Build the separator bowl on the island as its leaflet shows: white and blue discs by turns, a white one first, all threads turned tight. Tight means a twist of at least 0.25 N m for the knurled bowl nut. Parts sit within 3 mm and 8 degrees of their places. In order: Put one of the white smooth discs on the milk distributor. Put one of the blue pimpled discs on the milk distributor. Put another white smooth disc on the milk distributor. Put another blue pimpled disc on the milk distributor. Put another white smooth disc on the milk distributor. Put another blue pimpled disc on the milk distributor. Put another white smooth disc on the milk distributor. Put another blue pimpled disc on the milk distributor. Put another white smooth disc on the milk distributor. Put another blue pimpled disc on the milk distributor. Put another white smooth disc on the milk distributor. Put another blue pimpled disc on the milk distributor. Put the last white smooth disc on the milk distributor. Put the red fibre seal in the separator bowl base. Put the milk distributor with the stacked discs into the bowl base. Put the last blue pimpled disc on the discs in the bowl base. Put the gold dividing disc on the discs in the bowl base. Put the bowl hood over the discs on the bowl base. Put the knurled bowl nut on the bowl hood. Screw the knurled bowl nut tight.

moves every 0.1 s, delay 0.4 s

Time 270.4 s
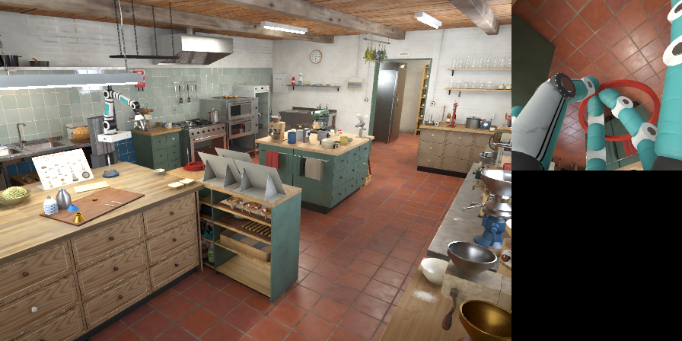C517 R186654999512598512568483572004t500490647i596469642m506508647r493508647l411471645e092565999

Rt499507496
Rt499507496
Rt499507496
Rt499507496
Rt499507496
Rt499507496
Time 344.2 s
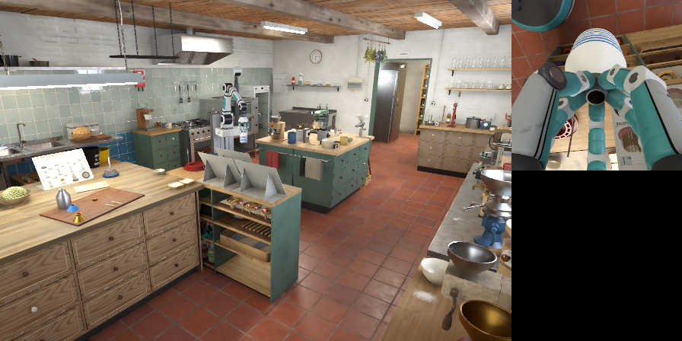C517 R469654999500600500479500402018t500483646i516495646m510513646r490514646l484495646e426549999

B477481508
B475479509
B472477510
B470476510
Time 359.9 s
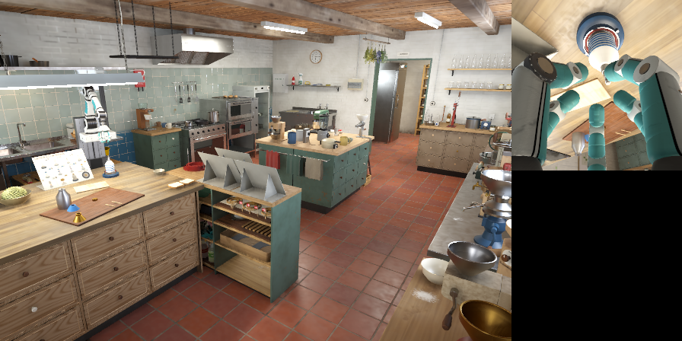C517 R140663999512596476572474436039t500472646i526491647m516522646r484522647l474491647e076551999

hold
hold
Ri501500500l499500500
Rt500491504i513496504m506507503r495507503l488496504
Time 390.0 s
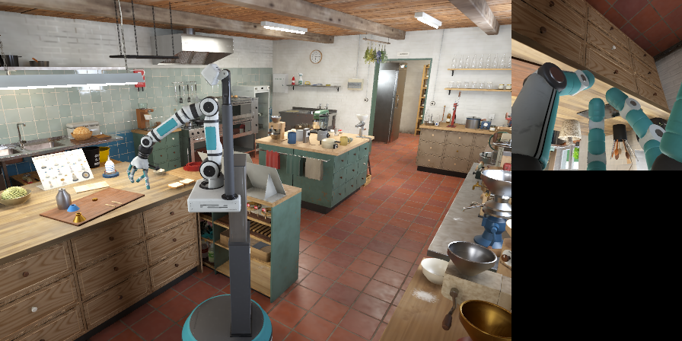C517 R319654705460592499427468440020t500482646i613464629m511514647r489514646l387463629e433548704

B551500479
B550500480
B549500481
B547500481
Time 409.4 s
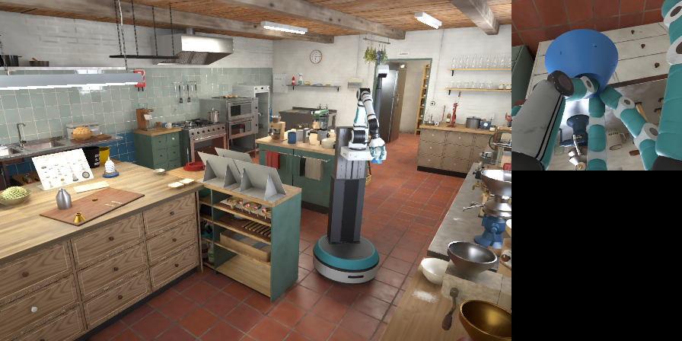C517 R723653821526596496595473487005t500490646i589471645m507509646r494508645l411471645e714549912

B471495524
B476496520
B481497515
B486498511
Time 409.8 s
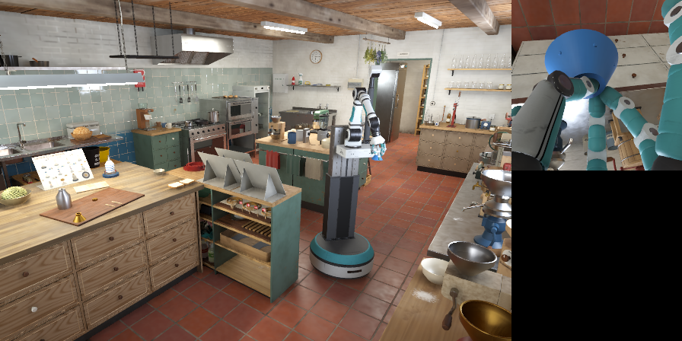C517 R731653841527596499596473497005t500490646i589471645m507509646r494509645l411471645e712549931

B491499507
B496499503
hold
hold
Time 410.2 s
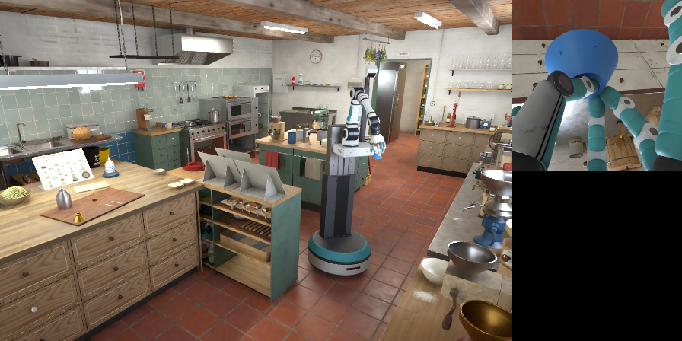C517 R734653852527596501596473502005t500490646i589471645m507509646r494509645l411471645e711549942

hold
hold
hold
hold
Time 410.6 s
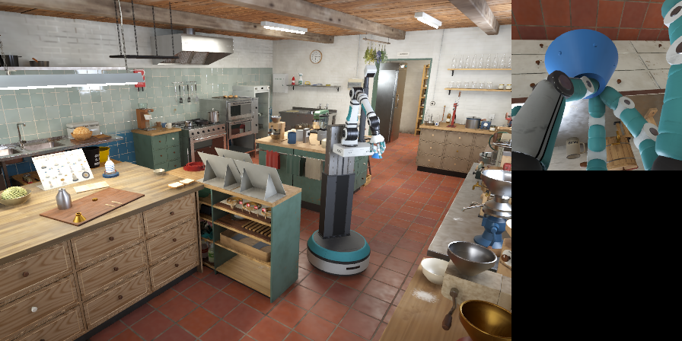C517 R735654853527596501596473503005t500490646i589471645m507509646r494508645l411471645e710549944

Rt500505497r503495497 B498499500
B495497501
B492495501
B489493501
B486491501
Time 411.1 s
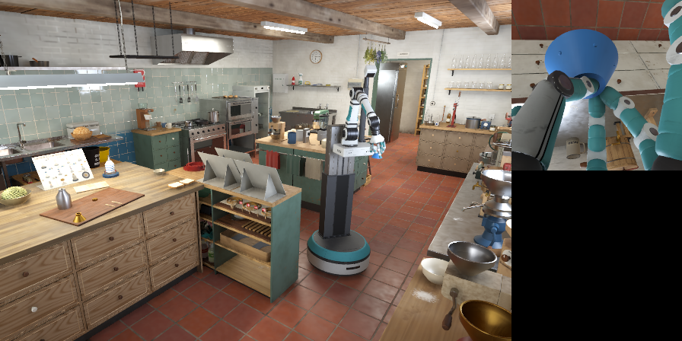C517 R735654853527596501596473503005t500490646i589471645m507509646r494508645l411471645e710549944

B483490502
B481489502
B478487502
Rm496494496r503496498 B476485503
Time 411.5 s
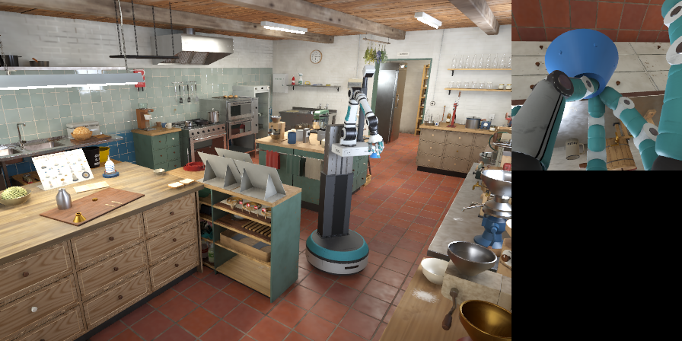C517 R732654857527596501596473504005t500490646i589471645m506509646r494508645l411471645e707549947

B473483503
B470482503
B468481503
B466479503
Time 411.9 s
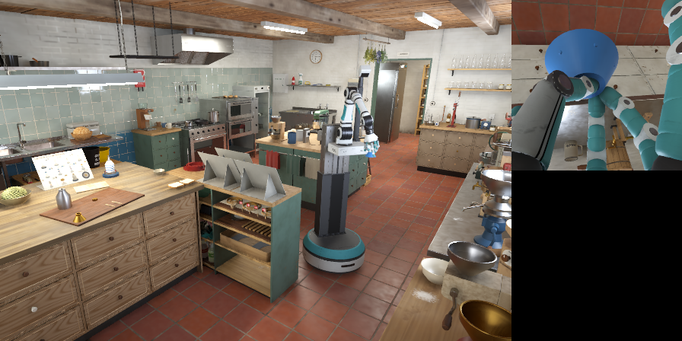C517 R725654864527596501596473504005t500490646i589471645m506509646r494508645l411471645e700549954

B463477504
B461476504
B459475504
B457474505
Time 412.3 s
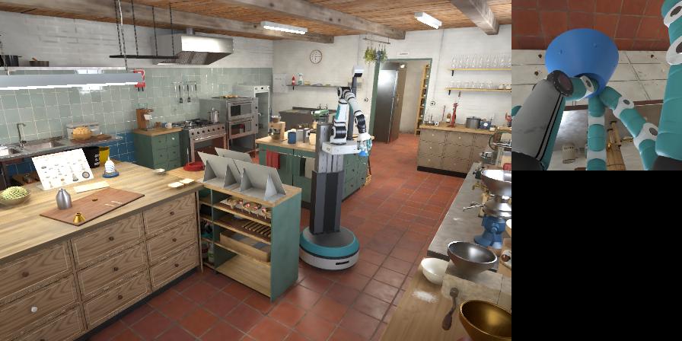C517 R715654876527596502596473505005t500490646i589471645m506508645r494508645l411471645e690549965

B455472505
B453471505
B450470505
B449469505
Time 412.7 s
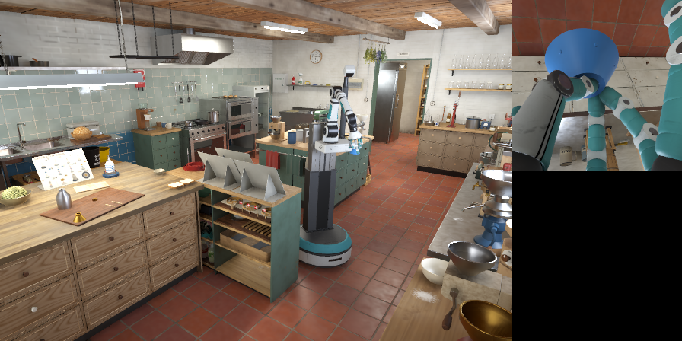C517 R701654891527596502596473506005t500490646i589471645m506508645r494508646l411471645e676549979

B448468505
B446467506
B444466506
B443465506
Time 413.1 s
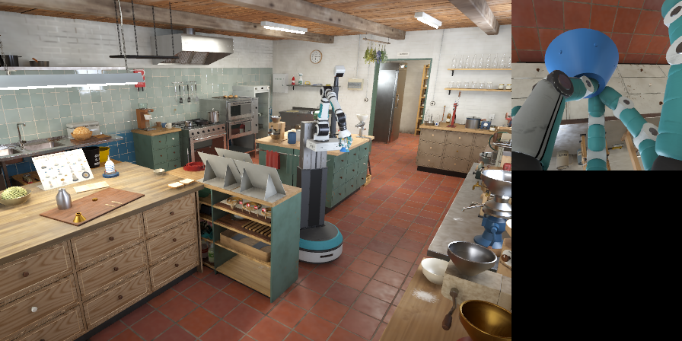C517 R685654908527596502596473508005t500490646i589471645m506508645r494508646l411471645e658549996

B442464506
B441464506
Rm497493496r502496498 B441464506
B440463506
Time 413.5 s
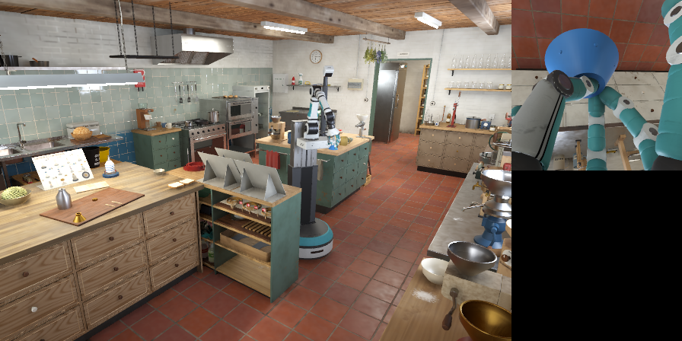C517 R666654928527596503596473509004t500490646i589471645m506508645r494508646l411471645e638549999

B439462506
B438462507
B437462507
B437461506
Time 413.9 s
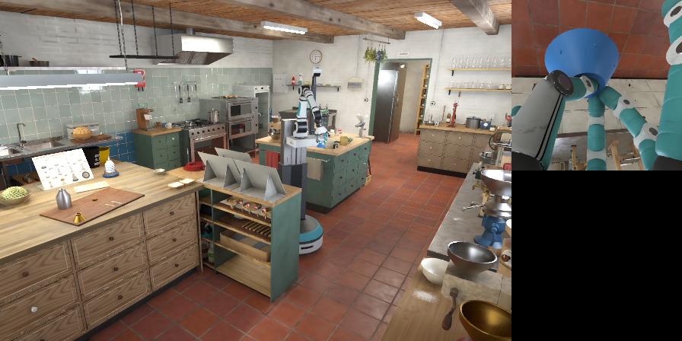C517 R645654949527596503596473511004t500489646i589471645m506508645r494508646l411471645e615549999

B437461506
B437461507
B437461507
B437462506
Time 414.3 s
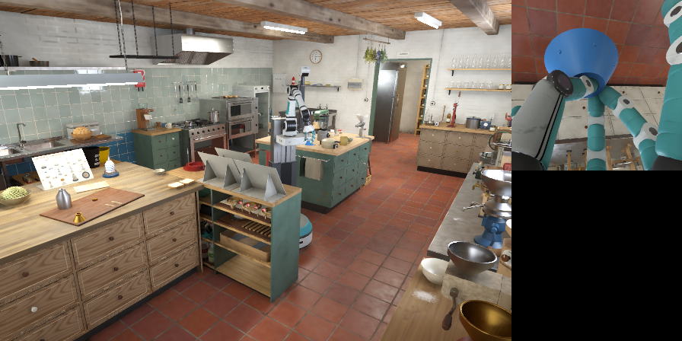C517 R622654971527596504595473513004t500489646i589471645m506507645r494508646l411471645e591549999

B437462506
B438462507
B439462507
B439462506
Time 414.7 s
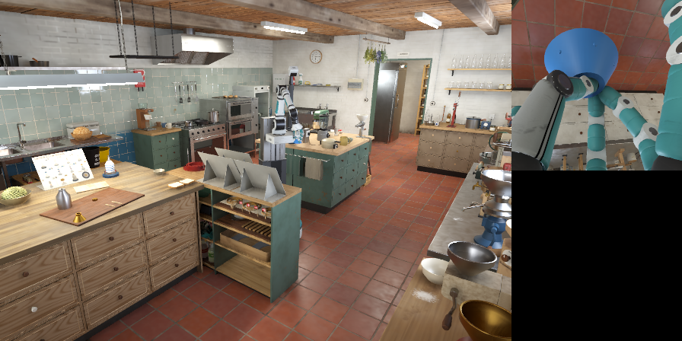C517 R598654992527596504595473515004t500489646i589471645m506507645r494508646l411471645e565549999

B440463506
B441464506
B442464506
B443465506
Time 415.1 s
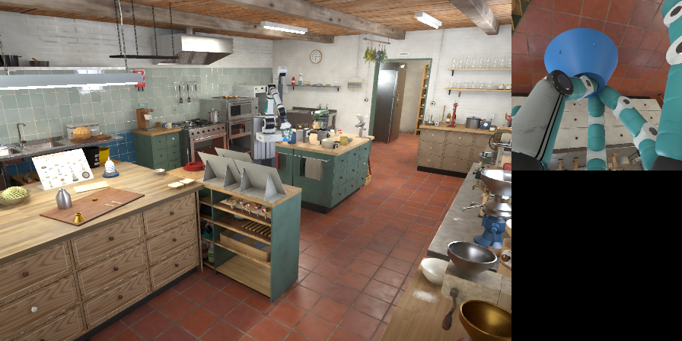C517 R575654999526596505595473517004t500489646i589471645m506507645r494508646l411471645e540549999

B444466506
B445467506
B447467505
B449468505
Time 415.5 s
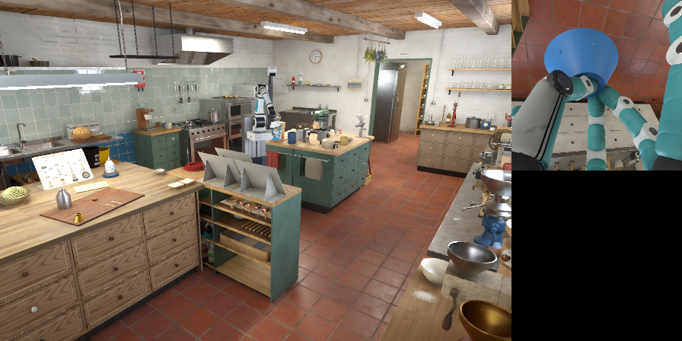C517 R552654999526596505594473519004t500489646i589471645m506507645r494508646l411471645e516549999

B450470505
Rr501496498 B452471505
B454472505
B456473505
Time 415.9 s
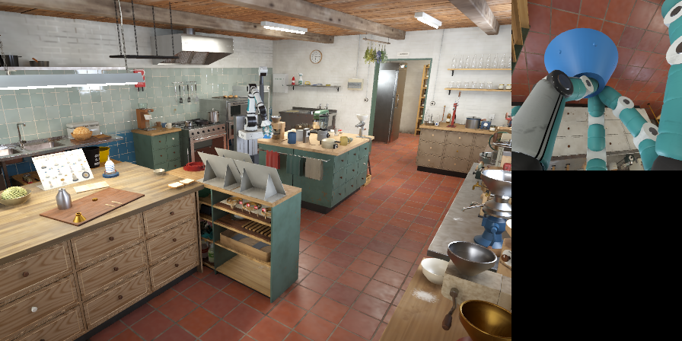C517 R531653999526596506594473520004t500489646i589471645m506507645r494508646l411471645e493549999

B458474504
B460476504
B463477504
B465478504
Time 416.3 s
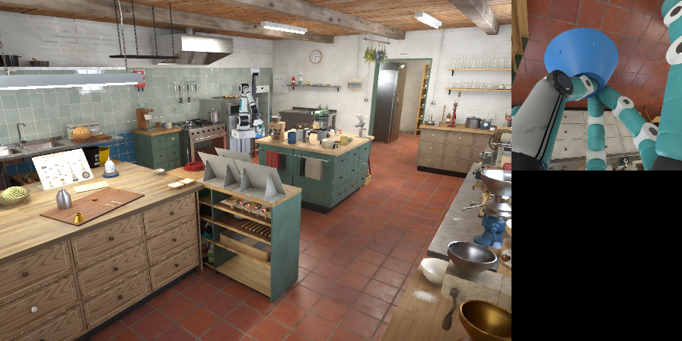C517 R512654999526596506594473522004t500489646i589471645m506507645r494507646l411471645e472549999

B467480503
B470482503
B472483503
B475484503
